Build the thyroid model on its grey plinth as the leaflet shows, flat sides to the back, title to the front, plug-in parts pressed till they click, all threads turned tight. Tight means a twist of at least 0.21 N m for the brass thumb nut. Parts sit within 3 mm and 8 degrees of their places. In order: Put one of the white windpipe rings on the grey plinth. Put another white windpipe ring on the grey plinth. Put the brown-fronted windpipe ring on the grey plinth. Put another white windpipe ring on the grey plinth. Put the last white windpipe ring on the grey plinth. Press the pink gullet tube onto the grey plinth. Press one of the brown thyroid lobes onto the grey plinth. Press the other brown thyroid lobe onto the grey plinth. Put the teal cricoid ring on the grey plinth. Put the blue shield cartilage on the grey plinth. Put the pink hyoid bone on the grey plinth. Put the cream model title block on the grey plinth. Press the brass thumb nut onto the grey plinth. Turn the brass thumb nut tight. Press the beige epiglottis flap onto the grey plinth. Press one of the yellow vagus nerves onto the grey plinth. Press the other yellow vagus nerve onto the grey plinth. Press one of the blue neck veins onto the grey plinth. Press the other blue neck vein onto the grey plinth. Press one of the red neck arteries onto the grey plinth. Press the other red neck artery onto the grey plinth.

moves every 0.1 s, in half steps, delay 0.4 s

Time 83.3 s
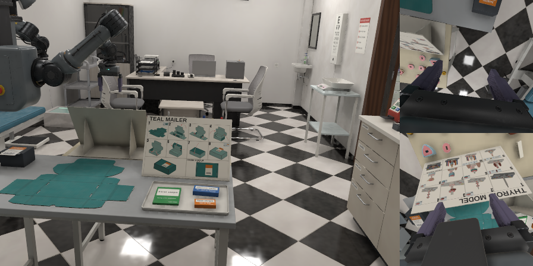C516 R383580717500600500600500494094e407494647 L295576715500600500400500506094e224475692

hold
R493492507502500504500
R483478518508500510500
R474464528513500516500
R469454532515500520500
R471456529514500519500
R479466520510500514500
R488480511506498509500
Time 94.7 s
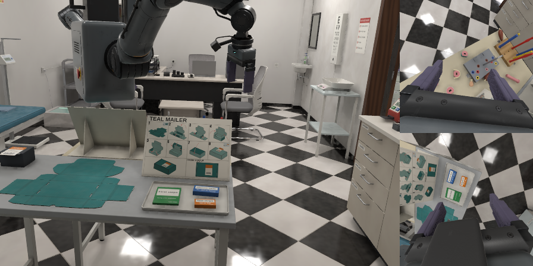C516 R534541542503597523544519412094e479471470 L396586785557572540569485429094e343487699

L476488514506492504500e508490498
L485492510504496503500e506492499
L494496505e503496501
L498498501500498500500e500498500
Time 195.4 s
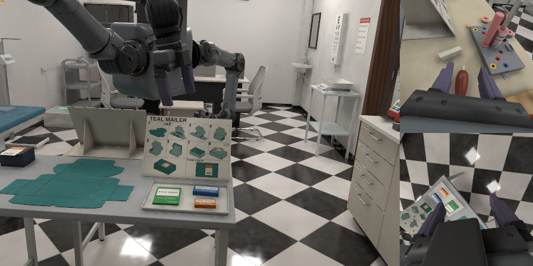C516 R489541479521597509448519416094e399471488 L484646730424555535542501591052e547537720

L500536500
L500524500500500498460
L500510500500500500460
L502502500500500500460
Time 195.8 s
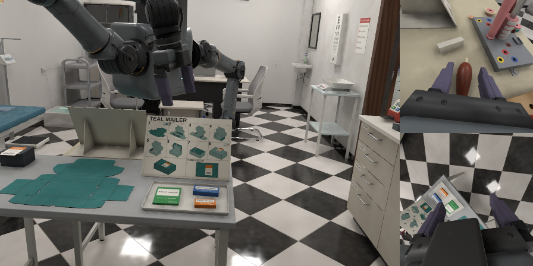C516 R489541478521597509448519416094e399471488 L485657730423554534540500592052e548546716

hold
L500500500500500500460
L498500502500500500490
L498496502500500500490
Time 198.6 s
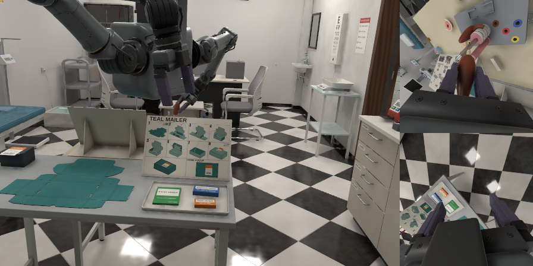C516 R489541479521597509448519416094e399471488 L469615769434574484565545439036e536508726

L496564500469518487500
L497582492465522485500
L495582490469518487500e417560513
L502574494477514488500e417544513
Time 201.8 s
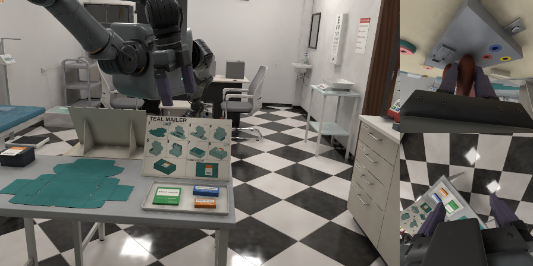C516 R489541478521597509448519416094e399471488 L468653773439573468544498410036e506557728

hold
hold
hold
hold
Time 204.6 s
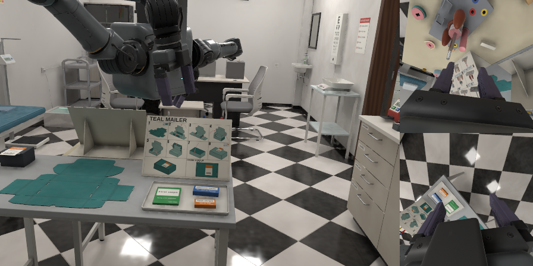C516 R489541478521597509448519416094e399471488 L468607762458588479544499410050e544518723

R500458500e500458502 L500458500e498460500
R500472500e500464496 L500472500e496464502
R500488500e500482494 L500488500e496480502
L500498500e498494500
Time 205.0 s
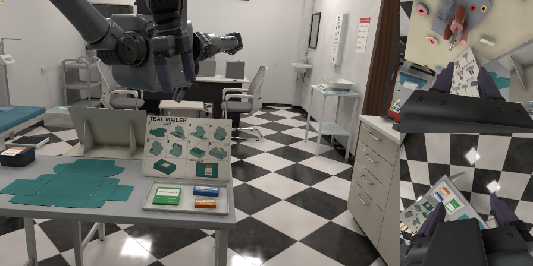C516 R489531478521597509448519416094e399462489 L468598762458588479544499410050e544510723

hold
hold
hold
B499500501
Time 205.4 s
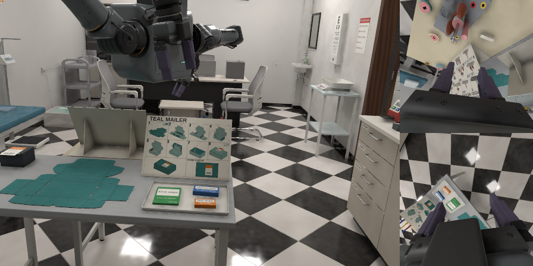C516 R489525478521597509448519416094e399455488 L468591762458588479544499410050e544502723

B494498505
B483494513
B471489522
B461484530
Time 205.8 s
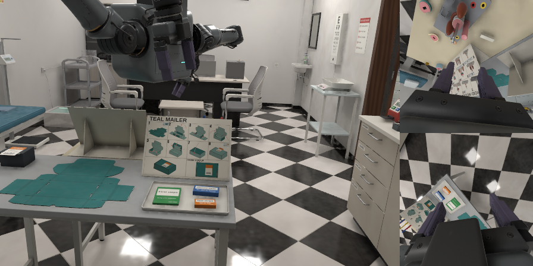C516 R489525478521597509448519416094e399455488 L468591762458588479544499410050e544502723

B453481536
B447478541
B443476544
B442476545
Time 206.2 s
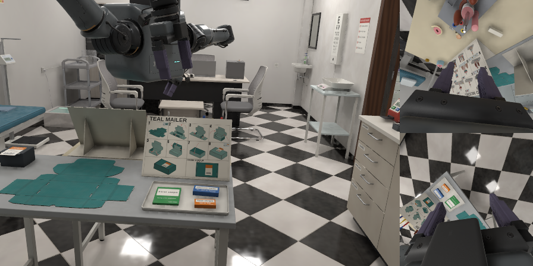C516 R486525481520597510452519415094e397455488 L455591764459588477547499412050e532502728

B444477544
B449479541
B455481536
B463485530
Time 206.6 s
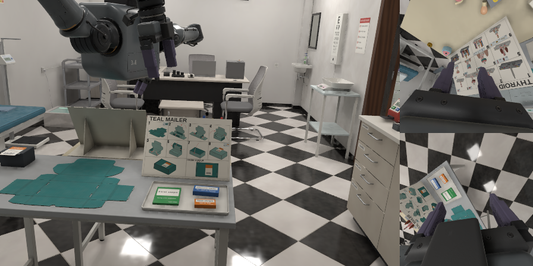C516 R477525490519597513463519409094e387455485 L411591766462588472558499418050e492502740

B473490522
B484494513
hold
hold
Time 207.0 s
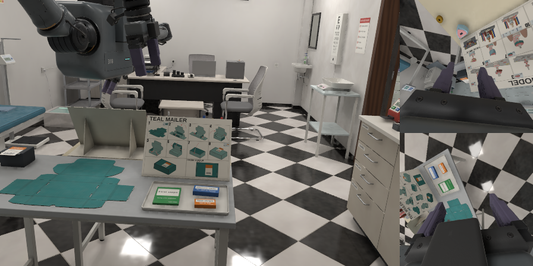C516 R465525497517597515475519405094e378455481 L361591762466588467569499427050e449502747

hold
hold
hold
hold
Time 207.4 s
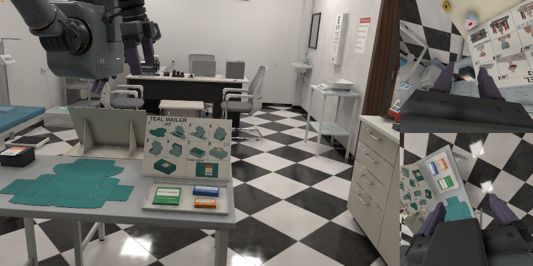C516 R462525499516597516479519404094e375455479 L350591760467588466571499429050e434502748

L518504508
L538510517
L564516528503500497500
L580522537508500492500
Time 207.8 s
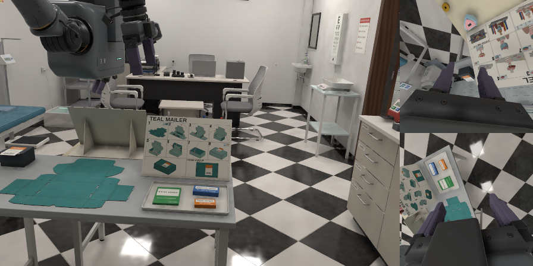C516 R463525499517597516479519404094e375455479 L351591760467588466571499429050e435502748

L592534545511500490500
L597544547515498487500
L600552546518498484500
L596560545521498483504
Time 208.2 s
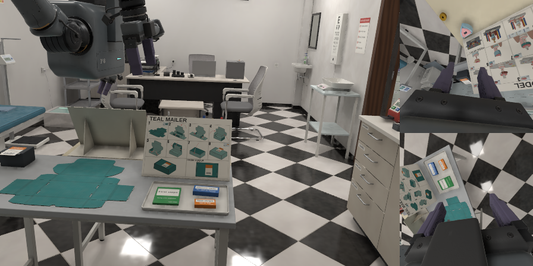C516 R463525499516597516479519404094e375455479 L361594765469589468571499429050e438498747

L593564546522498481500
L592564545522498479509
L590566544524498480500
L591568542524498480511
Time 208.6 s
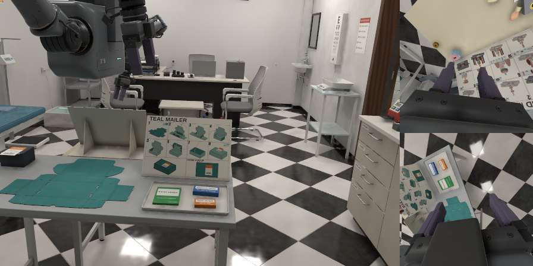C516 R463525499516597516479519404094e375455479 L383604775479595478572500430050e441494746

L589570542522498479500
L588570543522500479500
L586570543522500481500
L585570540519498482500
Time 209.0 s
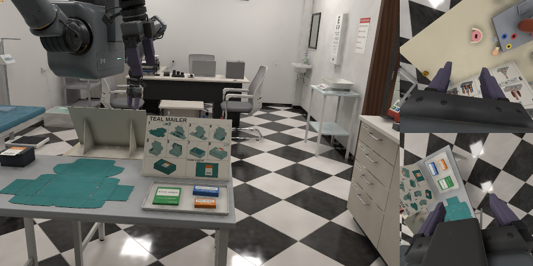C516 R463525499516597516479519404094e375455479 L403619785494600495573501432061e440495746

L581568538518498484500
L574564535515498487500
L559558526511500490500
L542552519510500493500
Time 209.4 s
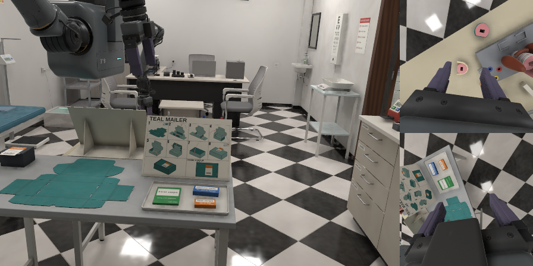C516 R463525499517597516479519404094e375455479 L423635794509599510574500432061e437503748

L522542510506500496500
L507532503
L499516502
hold
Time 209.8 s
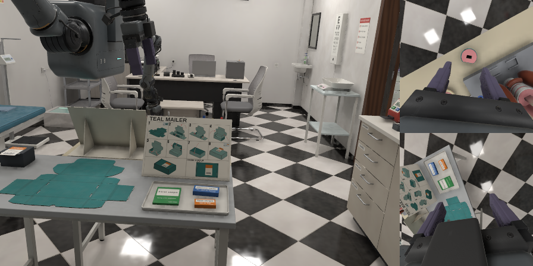C516 R463525499517597516479519404094e375455479 L438648801518596520574500433061e434516748

hold
hold
L501516498
L501532498
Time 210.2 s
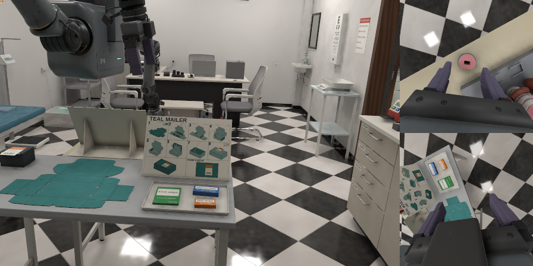C516 R463525499517597516479519404094e375455479 L440654802519596521574500433061e432523747

L500542496
L501542498501500498500
L500534500
L500522500500500500460
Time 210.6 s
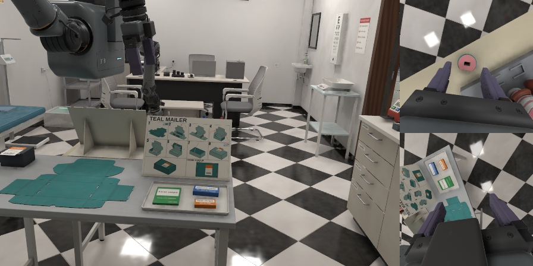C516 R463525499517597516479519404094e375455479 L440655802519596522574500433061e432524747

L500510500500500500460
L500502500502500501460
hold
L499500502500500500460
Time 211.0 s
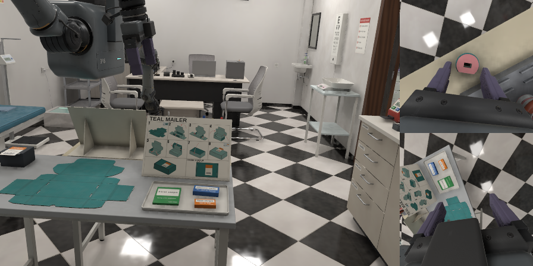C516 R463525499517597516479519404094e375455479 L440664802520596521574499433061e429534745

L499500502500500500490
L500496500500500500490
L502480501500498500490
L499456502500496500500
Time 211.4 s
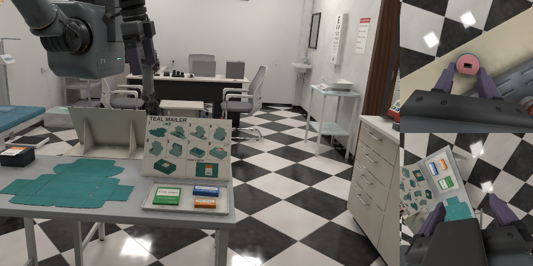C516 R463525499517597516479519404094e375455479 L440665802520596522574500433046e429535744

L499428502498490499500
L500406500497482501500
L502392495497474501500
L509388484497468501500
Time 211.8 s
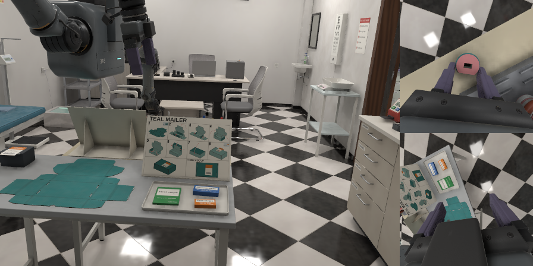C516 R463525499517597516479519404094e375455479 L440662802519595522575500434046e429533745

L518394464497466501500
L528404447497464501500
L535420430499462502500
L541432418499462502500
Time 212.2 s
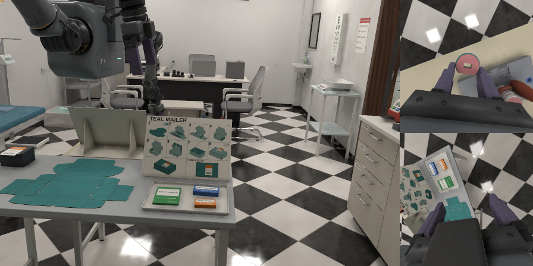C516 R463525499517597516479519404094e375455479 L440641801516596524585500447046e436511748

L545442413500466500500
L544450415500472500500
L540466426500478500500
L531482439500484500500
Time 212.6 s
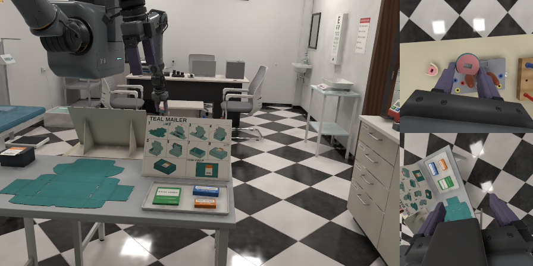C516 R463525499516597516479519404094e375455479 L447621788508596527596500472046e443485744

L520504465500492500500
L508520486500496500500
L502516496
hold
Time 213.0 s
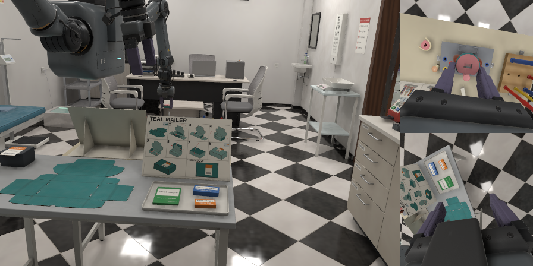C516 R463525499516597516479519404094e375455479 L455611771503596529600500491046e444471738

hold
hold
hold
hold
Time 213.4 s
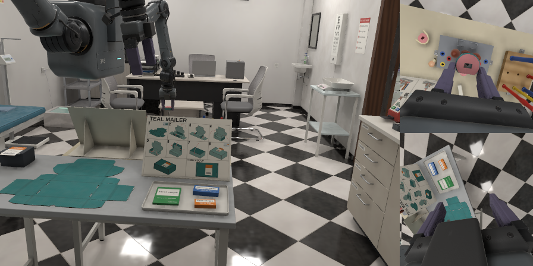C516 R463525499516597516479519404094e375455479 L457614767502596529600500494046e444473739

L503500499
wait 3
L498504499500502500500
L498510499500504500500
L498514499
L498516499
L500510500
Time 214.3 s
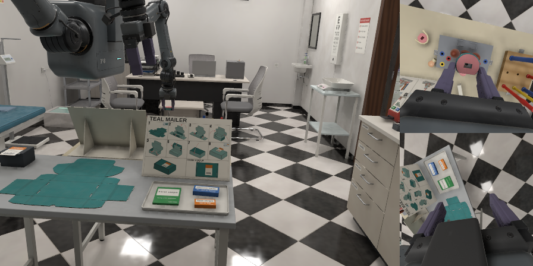C516 R463525499517597516479519404094e375455479 L457614767502596529600500494046e444473739

hold
hold
L500500500
L500502500
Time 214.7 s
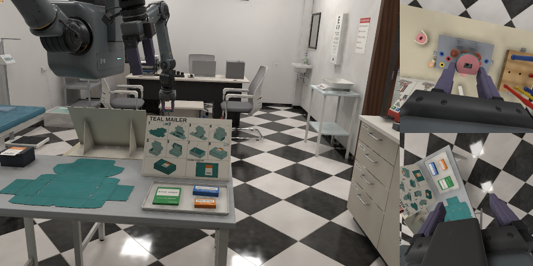C516 R463525499517597516479519404094e375455479 L457616767502596529600500493046e444475740

L500516500
L500530500
L499540502
L499544502
L499552502
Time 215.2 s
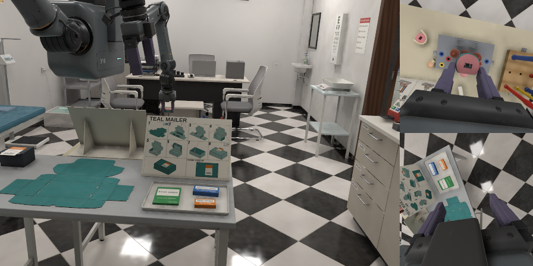C516 R463525499517597516479519404094e375455479 L457617767502596529600500493046e444476740

L498560504
L500562504
L500558504
L500544504
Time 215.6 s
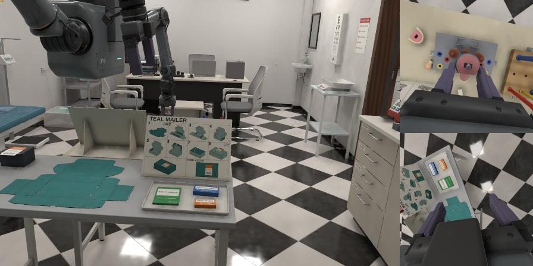C516 R463525499517597516479519404094e375455479 L457625767502596529600500493046e444484743

L500528504
L500514504
hold
hold
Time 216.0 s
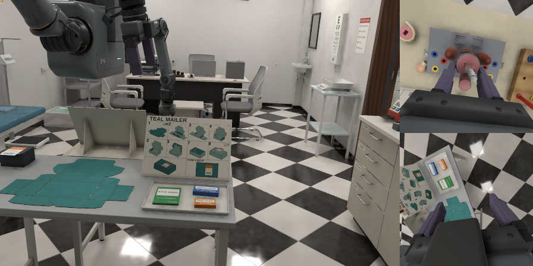C516 R463525499517597516479519404094e375455479 L457639767502596529600500493046e442498746

L498500504500500500510
L498500504500500500506
hold
hold
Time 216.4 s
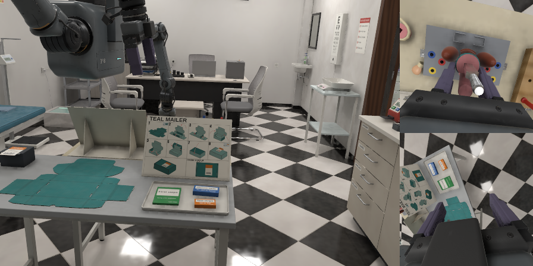C516 R463525499517597516479519404094e375455479 L457643767502596529600500493046e441502747

hold
hold
L502488501
L502468501
L493448497
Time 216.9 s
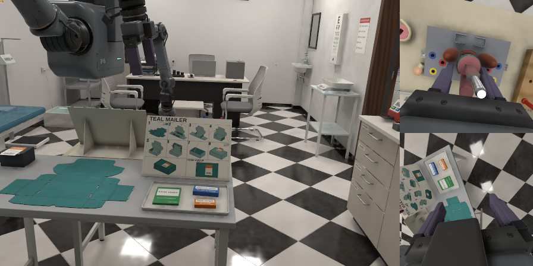C516 R463525499516597516479519404094e375455479 L457643768502596529600500493052e441502747

L476430489497500501500
L447438477496498500500
L417466461494498499500
L393492450491498500500
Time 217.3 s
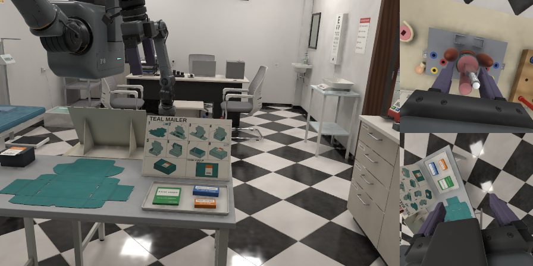C516 R463525499517597516479519404094e375455479 L457638768502596529600500493052e442499746

L387506448491498500500
L390514451491498500505
L387518454489496500500
L386520461489496500512
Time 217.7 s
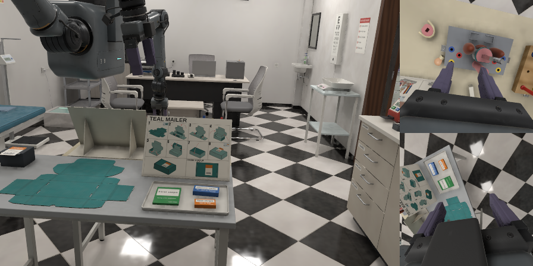C516 R463525499517597516479519404094e375455479 L443628761502597526600500494052e444485743

L385520469489498500500
L382520476489498500506
L380518484491496500500
L381518493491496500500
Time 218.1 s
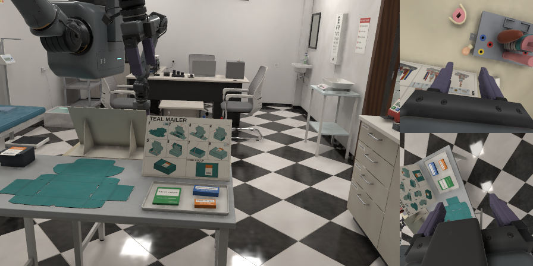C516 R463525499517597516479519404094e375455479 L417631751501598518600499496061e442489745

L382520500489498500500
L382520509491498500500
L382518514493496501500
L385518517493496501500
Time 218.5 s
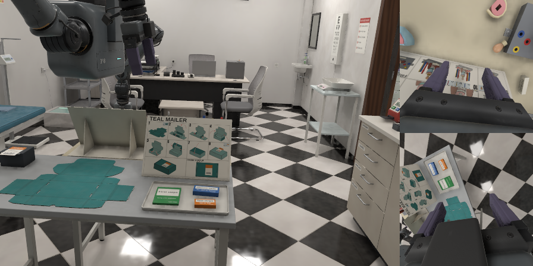C516 R463525499517597516479519404094e375455479 L391635747501599511600499499070e436504748

L392520518494498499500
L406524515496498500500
L423528510496498500500
L450530509
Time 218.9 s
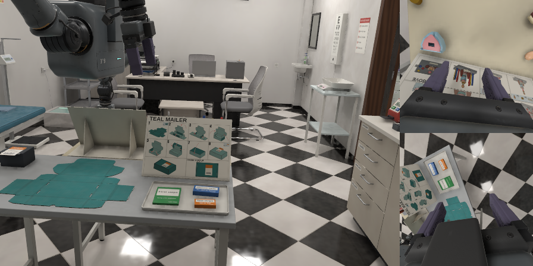C516 R463525499517597516479519404094e375455479 L365639749500600504600500501070e424521749

L476528505
L495522502
hold
hold
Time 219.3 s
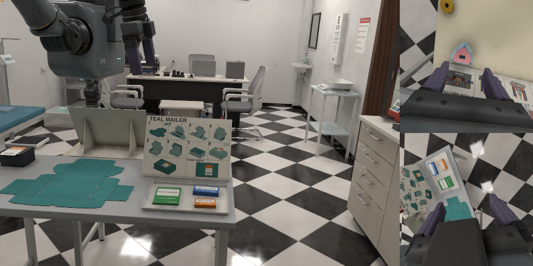C516 R463525499517597516479519404094e375455479 L346645752500600499600500502070e408534745

hold
L500520500
L502538501
L501548498
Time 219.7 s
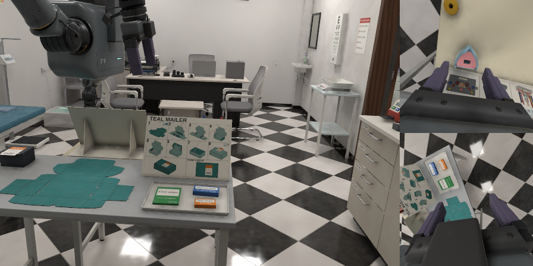C516 R463525499517597516479519404094e375455479 L344649752500600500600500502070e404538743

L500550500
L500542500e492528483
L500528500501500503460
L502514501502500501460
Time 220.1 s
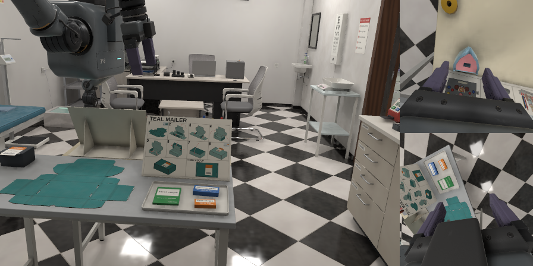C516 R463525499517597516479519404094e375455479 L344654753500600500600500502070e402540742

L500504500500500500460
hold
L500500500500500500490
L500500500500500500490
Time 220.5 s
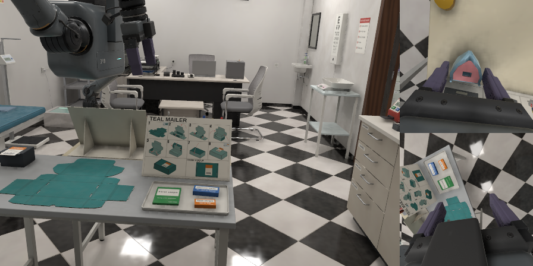C516 R463525499517597516479519404094e375455479 L344662752500600500600500502070e400545739

L500496500500500500490
L502480501
L507460503
L535448509
L565444511500502500500
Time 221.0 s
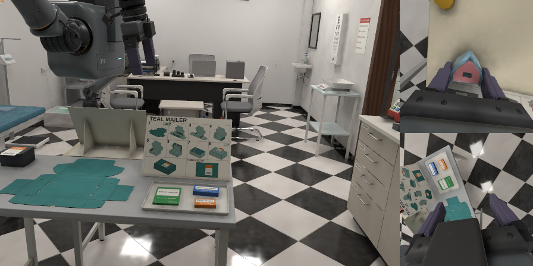C516 R463525499517597516479519404094e375455479 L344663752500600500600500502059e399546739

L590446514
L603446515498502499500
L609448515498502499500
L608450517
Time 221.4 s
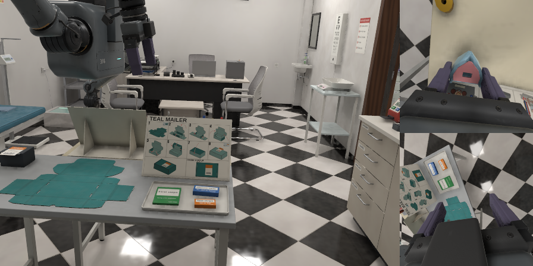C516 R463525499516597516479519404094e375455479 L347655753500600501600500502059e405540742

L606452517500502500500
L606452517498504499500
L608452517
L610454518500502500500
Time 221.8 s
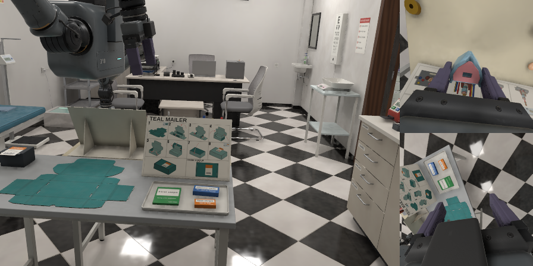C516 R463525499516597516479519404094e375455479 L369643756500600501600500501059e423523748

L611454516500504500500
L609454515
L608454517499502502500
L608454517500502500500
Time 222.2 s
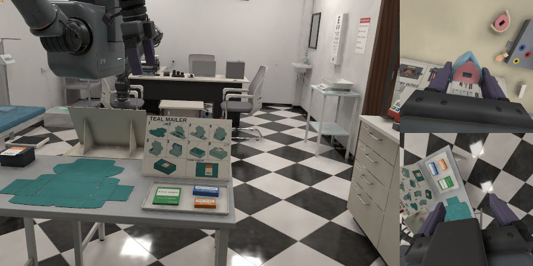C516 R463525499516597516479519404094e375455479 L393632760500600500600500499059e437503748

L608454517500502500500
L609456515500502500500
L606460517500502500500
L598464515500502500500
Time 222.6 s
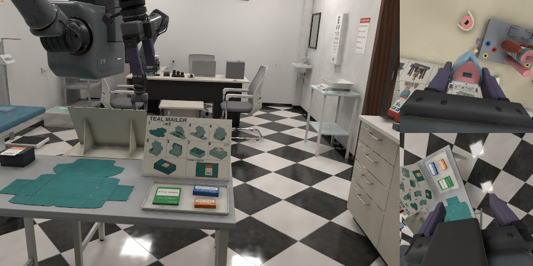C516 R463525499516597516479519404094e375455479 L418622763499600500600501497059e445485743

L584474513
L568486510500502500500
L541504507
L516516503
